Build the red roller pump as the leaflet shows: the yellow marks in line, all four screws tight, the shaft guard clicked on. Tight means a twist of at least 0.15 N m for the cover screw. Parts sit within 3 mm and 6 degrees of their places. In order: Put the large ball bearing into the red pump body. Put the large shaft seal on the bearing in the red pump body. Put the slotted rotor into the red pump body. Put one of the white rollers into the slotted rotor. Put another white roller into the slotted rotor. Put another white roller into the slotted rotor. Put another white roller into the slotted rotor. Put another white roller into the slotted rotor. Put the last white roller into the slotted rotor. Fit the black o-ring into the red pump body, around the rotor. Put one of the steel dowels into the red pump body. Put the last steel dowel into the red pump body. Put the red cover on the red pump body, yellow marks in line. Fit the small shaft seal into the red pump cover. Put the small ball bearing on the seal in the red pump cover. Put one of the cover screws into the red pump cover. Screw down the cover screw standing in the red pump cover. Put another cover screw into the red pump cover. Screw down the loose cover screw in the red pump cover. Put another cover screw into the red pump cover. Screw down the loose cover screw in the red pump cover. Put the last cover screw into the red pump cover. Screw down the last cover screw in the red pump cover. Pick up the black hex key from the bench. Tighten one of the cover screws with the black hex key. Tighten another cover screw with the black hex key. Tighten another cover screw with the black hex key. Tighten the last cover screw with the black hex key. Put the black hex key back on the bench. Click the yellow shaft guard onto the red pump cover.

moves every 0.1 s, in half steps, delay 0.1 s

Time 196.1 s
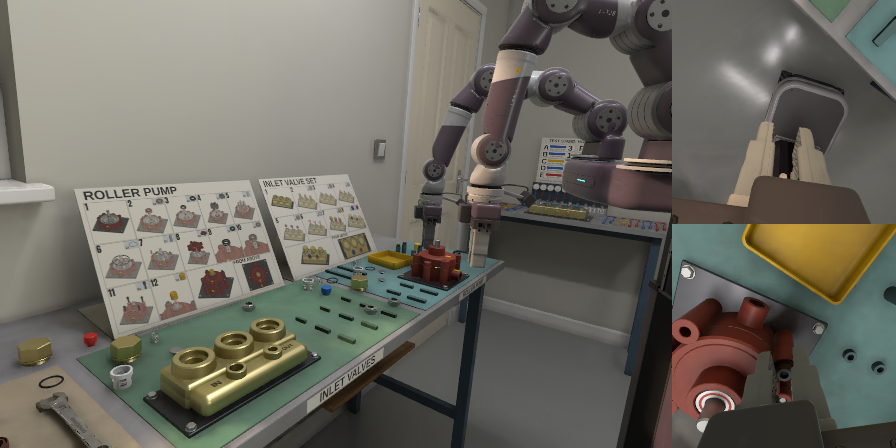C511 R573572547502600500505500600016e602452543 L576556453500600501516499599019e595431449

R552496491
R548498502
R520496516
R479498517
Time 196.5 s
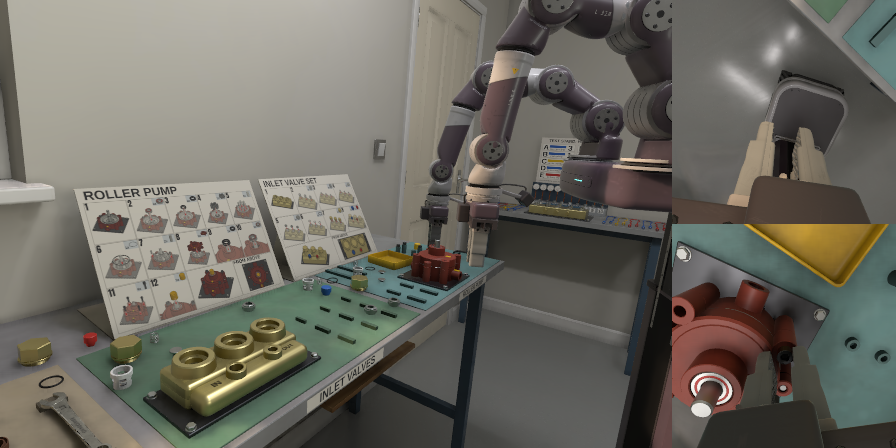C511 R579572547501600500505500600016e604450542 L576556454500600500516500599019e595431449

R452500510
R456500497
R482500485
R519498483
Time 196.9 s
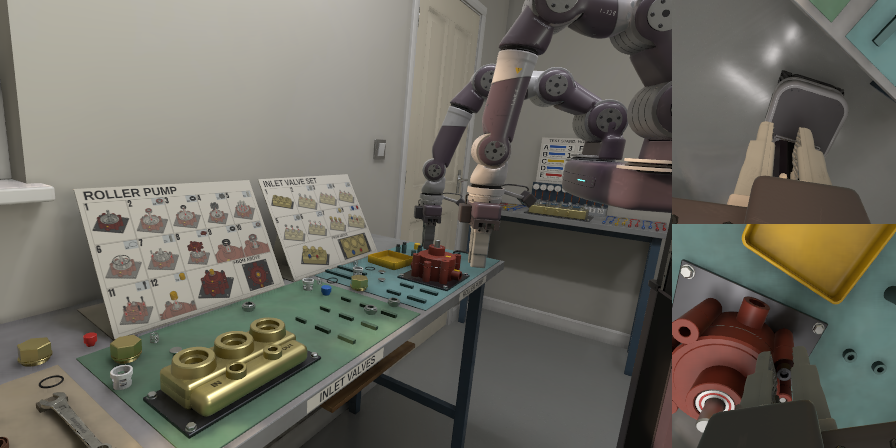C511 R574572548502600500505500600017e602452543 L576556453500600501516499599019e595431449

R542496489
R543498495e499488504 Le502500500
R520496503
hold
